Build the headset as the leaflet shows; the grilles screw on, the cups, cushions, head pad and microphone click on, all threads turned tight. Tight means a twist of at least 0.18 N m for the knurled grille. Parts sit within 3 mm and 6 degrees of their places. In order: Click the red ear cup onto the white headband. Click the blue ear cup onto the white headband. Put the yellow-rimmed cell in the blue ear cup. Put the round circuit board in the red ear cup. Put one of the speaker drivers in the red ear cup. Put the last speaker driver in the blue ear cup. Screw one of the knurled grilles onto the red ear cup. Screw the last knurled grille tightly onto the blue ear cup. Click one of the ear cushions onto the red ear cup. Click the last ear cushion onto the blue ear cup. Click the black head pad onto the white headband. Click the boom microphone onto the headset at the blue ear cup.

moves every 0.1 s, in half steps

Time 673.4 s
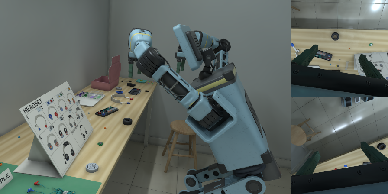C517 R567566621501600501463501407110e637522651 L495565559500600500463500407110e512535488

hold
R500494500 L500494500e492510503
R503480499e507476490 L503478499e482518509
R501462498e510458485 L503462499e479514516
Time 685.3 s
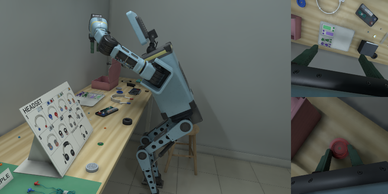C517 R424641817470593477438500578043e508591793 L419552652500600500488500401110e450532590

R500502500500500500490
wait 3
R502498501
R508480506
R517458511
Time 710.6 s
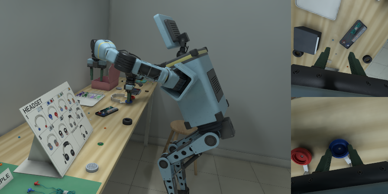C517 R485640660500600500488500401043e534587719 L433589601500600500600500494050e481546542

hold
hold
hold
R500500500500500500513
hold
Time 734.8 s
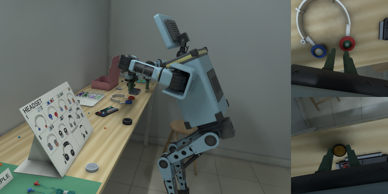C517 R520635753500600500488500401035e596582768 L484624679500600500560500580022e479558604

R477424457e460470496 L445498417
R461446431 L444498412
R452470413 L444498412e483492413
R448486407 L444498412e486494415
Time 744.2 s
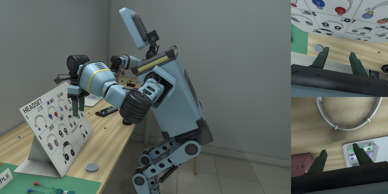C517 R445624694484599502488500401070e519577726 L440595474501600500512499599056e502569440

R530500597502500510500 L494490392
R530502597502502510500 L494496392
R529500599502502510500 L494500392
R531500600502500510500 L494508392
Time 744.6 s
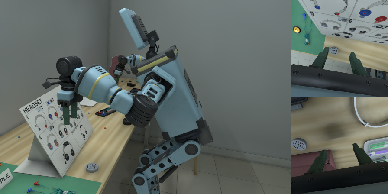C517 R451625716477597503488500401070e537573729 L439595451501600501512499599056e507571439

R530500597502500510500 L494518394
R530500597502500510500 L494528396
R530500597501500512500 L493536398
R530500597501500512500 L494544401
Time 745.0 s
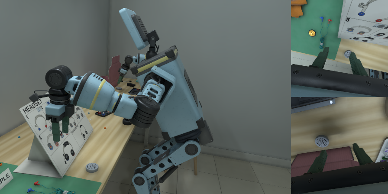C517 R458625737470595504488500401070e550569729 L437601429501600501512499599056e509572439

R529500590502500510500 L495550403
R522500573502500510500 L495558408497500501500
R513500551502502510500 L493562411
R507498526 L493564416
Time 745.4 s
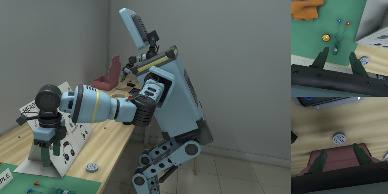C517 R462624751463593505487500401070e556567728 L436613409501600501512499599056e507571439

R503500508 L495562421
L495552437
L494538454
L495520475
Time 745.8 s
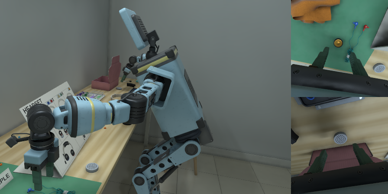C517 R463624751463593505487500401070e557567728 L436623397501600501512499599056e499570441

R500500500
hold
hold
L502522501
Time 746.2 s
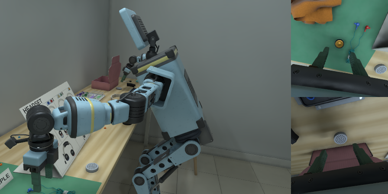C517 R463624751463593505487500401070e557567728 L435624397500600500512500599056e498570441

L504544500499500502500
L506560501
L504564500
L503558499
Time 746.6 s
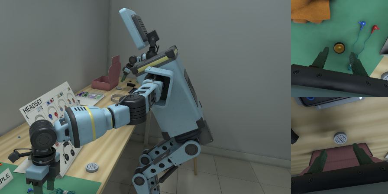C517 R463624751463593505487500401070e557567728 L436637397500600500512500599056e499571441

L501546498
L500530500
L499518502
L500508500
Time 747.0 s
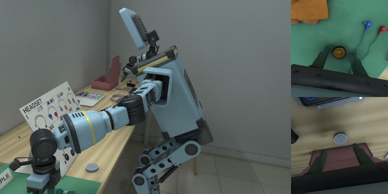C517 R463624751463593505487500401070e557567728 L436643397500600500512500599056e498572441

hold
L500500500
hold
L500500500500500500476
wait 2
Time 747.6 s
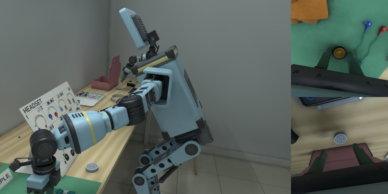C517 R463624751463593505487500401070e557567728 L436643397500600500512500599035e498572441

hold
L500496500
L500480500500500500496
L500460500
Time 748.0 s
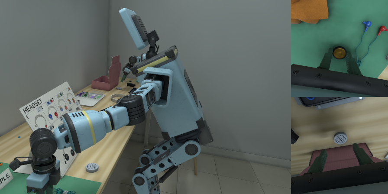C517 R463624751463593505487500401070e557567728 L436641397500600500512500599035e498572441

L500438500
L500428500
L502436501
L501452503
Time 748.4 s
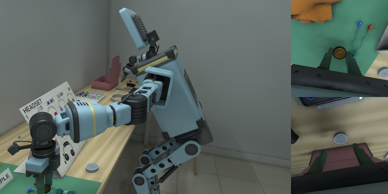C517 R463624751463593505487500401070e557567728 L437627397499600500512500599035e501570440

L500474500
L498492499
hold
hold
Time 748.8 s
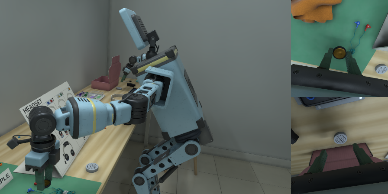C517 R463624751463593505487500401070e557567728 L436624397500600500512500599035e500570440

R498504499
R496510496
R488528496
R481544497
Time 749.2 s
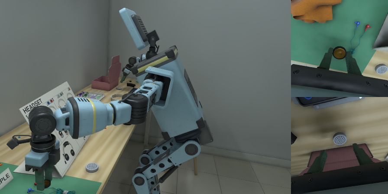C517 R461627751463593505487500401070e555568728 L437624397500600500512500599035e500570440

R476556499
R477558502
R479552501
R483540503
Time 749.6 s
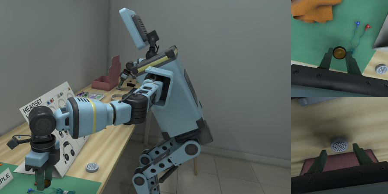C517 R457639751463593505487500401070e549571729 L436624397500600500512500599035e500570440

R490528502
R493518501
hold
hold
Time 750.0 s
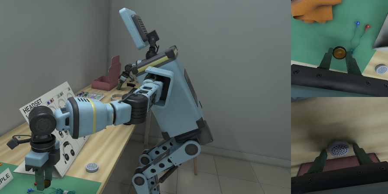C517 R455643751463593505487500401070e547573729 L436624397500600500512500599035e500570440

hold
hold
R500500500500500500460
R500500500500500500460
R500500500500500500460
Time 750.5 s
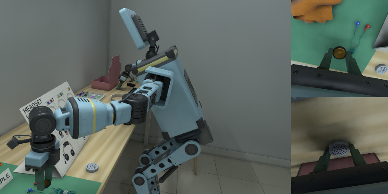C517 R455643751463593505487500401052e547573729 L436624397500600500512500599035e500570440

R500500500500500500460
R502498501500500500490
R509488500500500500490
R519480498500500500490
